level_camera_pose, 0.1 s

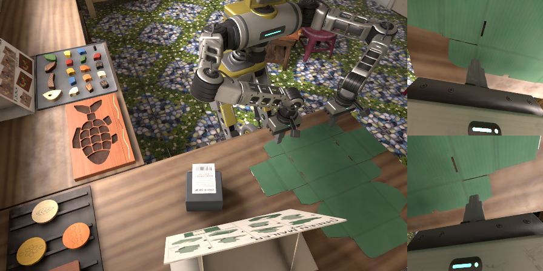R 288 810 658, 0 100 0, -93 0 -38, 0. L 518 811 745, 0 100 1, -93 0 -38, 0. Base. Camera 867, 0 77 64, 100 0 0
R572703415500600500407500462000 L630703436500600501407500462000 B500500500

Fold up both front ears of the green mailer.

R572704414500600500407500462000 L629704436500600501407500462000
